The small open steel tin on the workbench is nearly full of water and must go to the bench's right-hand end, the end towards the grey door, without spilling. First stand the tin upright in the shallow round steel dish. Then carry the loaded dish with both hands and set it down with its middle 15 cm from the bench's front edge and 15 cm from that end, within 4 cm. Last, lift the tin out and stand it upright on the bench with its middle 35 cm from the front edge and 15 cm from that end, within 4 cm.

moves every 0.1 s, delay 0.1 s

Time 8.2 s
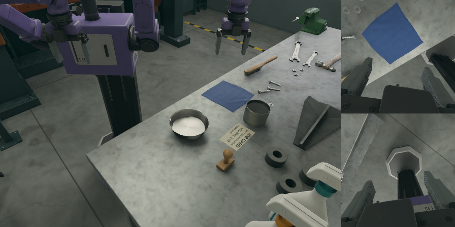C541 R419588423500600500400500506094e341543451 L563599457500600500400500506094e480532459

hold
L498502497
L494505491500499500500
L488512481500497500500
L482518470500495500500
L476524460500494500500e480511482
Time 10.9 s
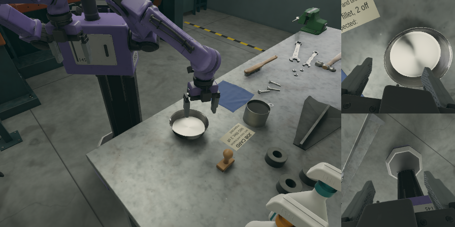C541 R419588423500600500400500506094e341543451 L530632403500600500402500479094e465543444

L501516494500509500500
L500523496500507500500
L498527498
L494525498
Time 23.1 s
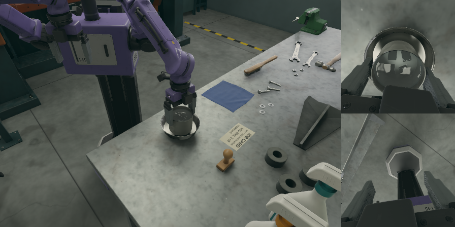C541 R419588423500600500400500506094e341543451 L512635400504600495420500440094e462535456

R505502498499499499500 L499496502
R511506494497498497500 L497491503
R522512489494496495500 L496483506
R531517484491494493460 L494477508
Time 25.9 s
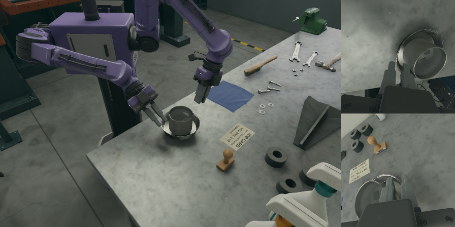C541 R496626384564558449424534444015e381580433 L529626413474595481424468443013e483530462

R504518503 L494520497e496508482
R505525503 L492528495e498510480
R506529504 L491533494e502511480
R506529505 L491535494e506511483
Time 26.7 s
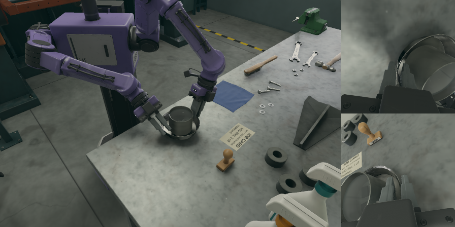C541 R499640386564558449424534444015e385587433 L525642410474595481424468444013e484535453

R501509502e501510499 L497509499500500500500
Re499507499
L499501499
R500500500
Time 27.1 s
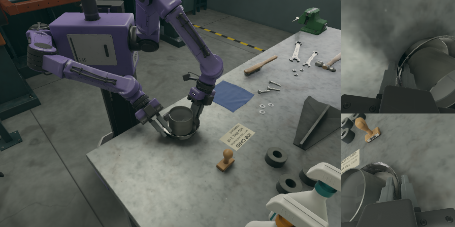C541 R500643387564558449424535444015e386589433 L524646409474595481424468444013e485537451

hold
R500500500500500500485 L500500500500500500487
hold
hold
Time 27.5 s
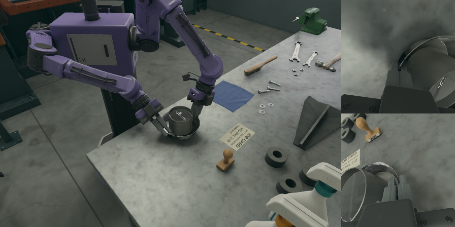C541 R500643387564558449425534444007e386590433 L524645409474595481424468444004e485537451

R499500499500500500500
hold
hold
hold
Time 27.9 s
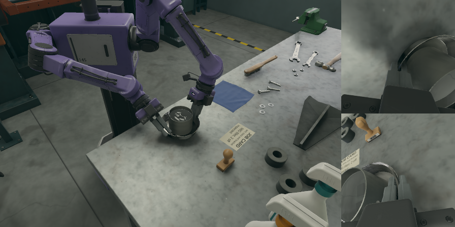C541 R500643387563558449424533444007e386590434 L524645409474594480424467445004e485537451

hold
hold
hold
R499496499 L501496501
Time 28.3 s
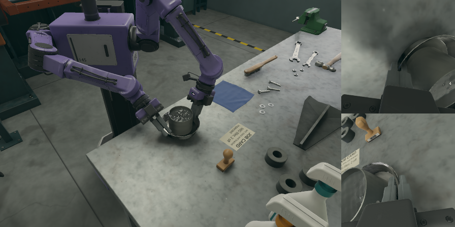C541 R500643387563558449424533444007e386590434 L524645409474594480424467445004e485537451

R498492499 L501492500
R496486497 L499486498
R493481494 L495482495
R487482489 L489483490
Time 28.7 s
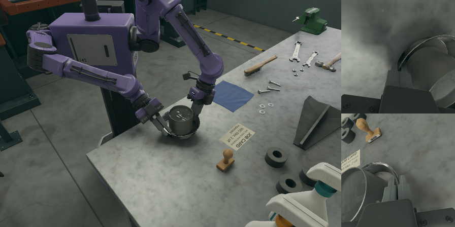C541 R500641386563559450424533444007e385588433 L524643408474595481423468444004e484536453

R482486483 L484487484
R477491476 L479492477
R473494472 L476495473e484503494
R470496470 L473497471e483504492
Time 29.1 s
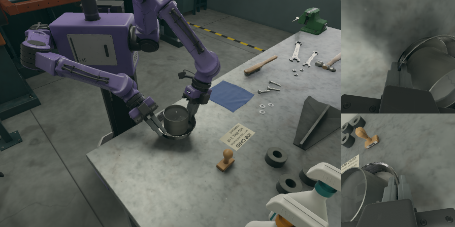C541 R495638381564559450425533444007e382586432 L519640403474595481424468444004e480535453

R469496469 L471498470e483505492
R469497469 L471498470e484506492
R469496468 L471498470
R469497468 L472498470
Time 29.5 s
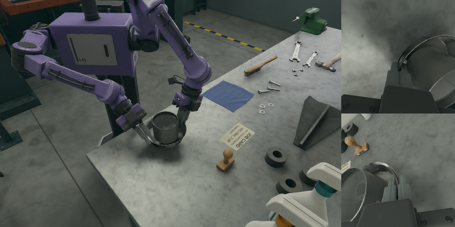C541 R485638371564559450425534444007e375587430 L509640394474595481424468444004e475537450

R469497468 L472498470
R469497469 L472498470
R469497469 L472498470
R472498472 L475500473
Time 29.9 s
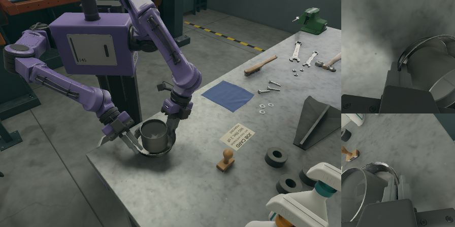C541 R476638362564559450425534444007e369588428 L500640384474595481424468444004e471539448

R476501476 L478502477e490509491
R482507482 L484508483e493509490
R487512488 L489513489e495510489
R492513493 L494514494
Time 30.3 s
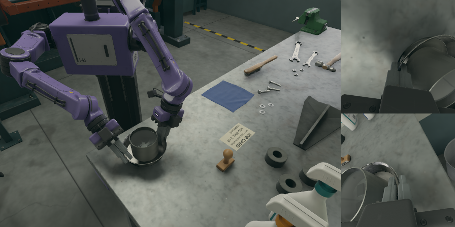C541 R469639354564559450425534444007e365591427 L493641377474595481423468444004e467542445

R495511497 L498512498
R497506499 L500507500
hold
hold
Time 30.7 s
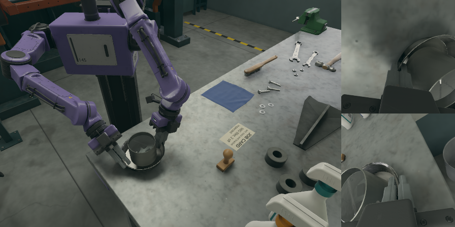C541 R467643353564558449425533444007e364593427 L491645376474595481423467444004e467544442

hold
hold
hold
hold
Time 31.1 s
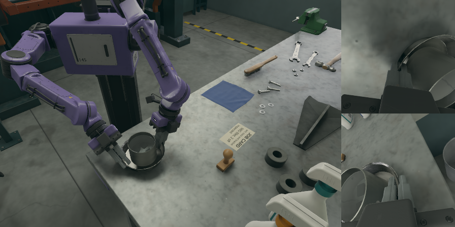C541 R467643353564558449424533443007e364593427 L491645376474594480424467444004e467544442

hold
hold
hold
R499500500501501499510 L501500501501499500510
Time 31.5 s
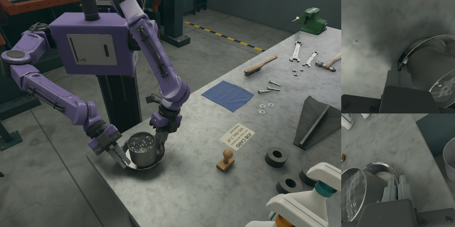C541 R467643353564558449424533443007e364593427 L491645376474594480424467444004e467544442

R499500500501501499505 L501500501501499500507
hold
hold
R500499500 L501499501
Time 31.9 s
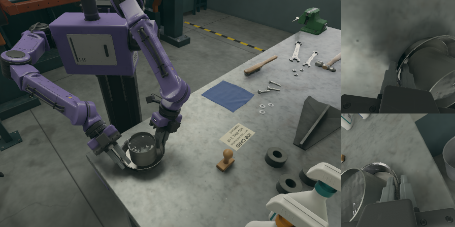C541 R467643353564558449424534444012e364593427 L492645376474595481424468444011e467544442

R499493499 L502493501
R497486498 L503485502
R493473496 L506472505
R488463493 L508461508
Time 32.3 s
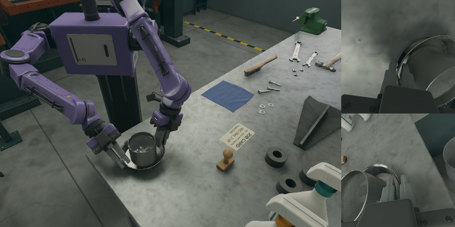C541 R467641353564558449424534444012e364593427 L492643376474595481424468444011e468543443

R479457491 L509453509499500499500e495483523
R470456489 L508452509499500498500e490485523
R458462488 L501461506498499495500e482489521
R452469488 L495473502498499492500e483490520
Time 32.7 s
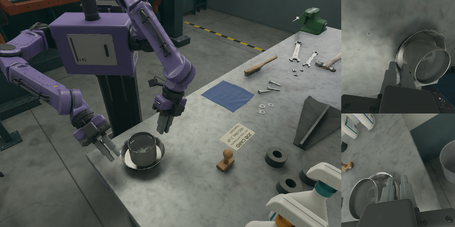C541 R460627350564558449424534444012e359587427 L495629379475595480424468444011e466538450

R462481492 L493486500498499493500e502487520
Le526484520
Le545483520
R501500500 Le553486519
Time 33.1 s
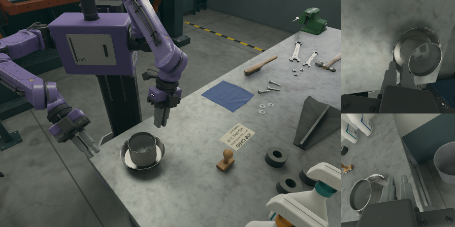C541 R448621347564558449424535444012e348584427 L493624379482596478422472444011e466534456

Le556491518
Le556496517
Le556500516
Le555505514
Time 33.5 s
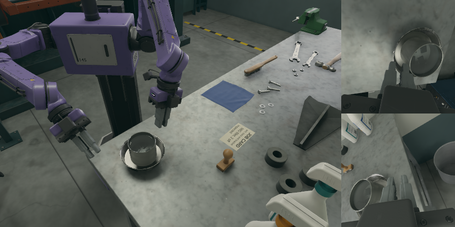C541 R448621347564558449424534444012e348584428 L494624379482596478422472444011e483530462

Le555509513
L500500500e554514511
Le554518510
Le553523508
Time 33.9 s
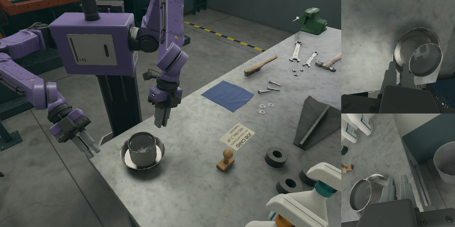C541 R449621347564558449424534444012e348584428 L493624379482596478422472444011e501533466

Le552527507
Le551532505
Le549538503
Le547543501
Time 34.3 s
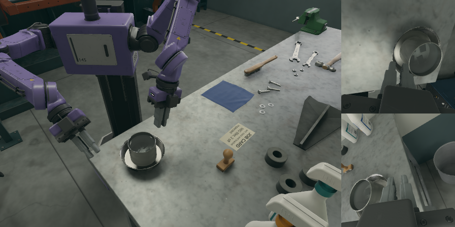C541 R448621347564558449424534444012e348584428 L493624379482596478422472444011e522544468

Le544547499
Le540550497
R499499500500500500540 L500500499500500499540e534551495
R488496498500500500540 L494500498498499495540e517531492
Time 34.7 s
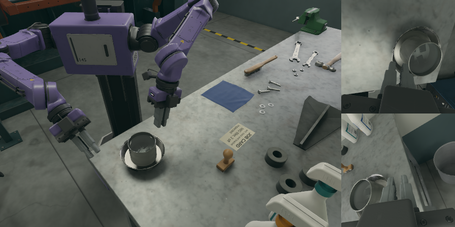C541 R448621347564558449424534444024e348584428 L493624379482596478422472444026e535559468

R474490495500500500540 L485500496496498489540e497503489
R467487493500500500540 L475499494494497483540e478477485
R469488494500499500530 L468499494493497480528
R479492497 L466499494493497479500
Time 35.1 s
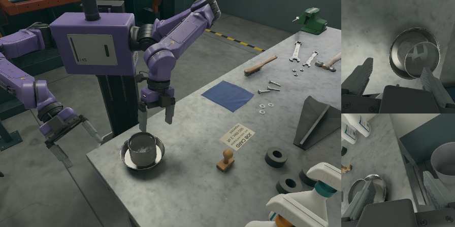C541 R442618346563558449424534444094e343583428 L489624378494596473420479443094e535560465

R490496498500500500500 L469500494493497479500
L472500494493498481500
L474499495494498483500e454474482
L478499496495499487500
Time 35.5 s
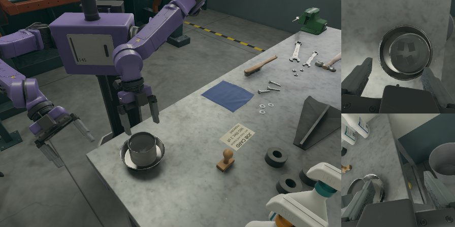C541 R438617345564558449424534444094e340583429 L479624376517593466419493441094e520547458

L484499498496499490500
L491500498
hold
hold
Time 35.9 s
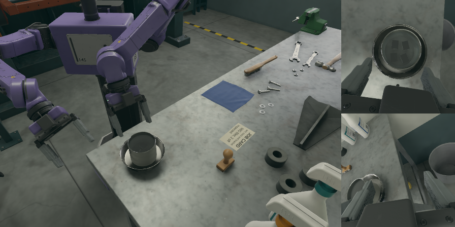C541 R437617345564558449424534444094e340583429 L473623375528588462420500441094e508542454

hold
hold
L501503499
L502509497
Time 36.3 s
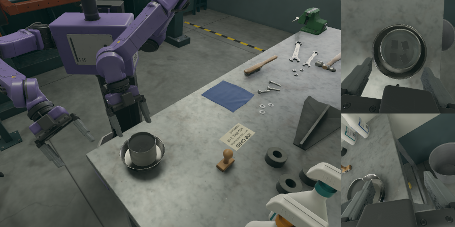C541 R438617345564558449424534444094e340583429 L473623375527588462419500441094e508542454

L504517494
L506523491
L509524487
L512522484500500499500e502513485
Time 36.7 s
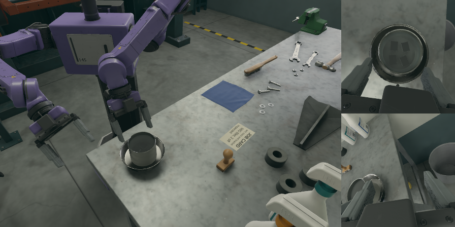C541 R438617345564558449424534444094e340583429 L475630372527589462420500441094e508544451

L513517484
L512511485
L510506487
L508503489
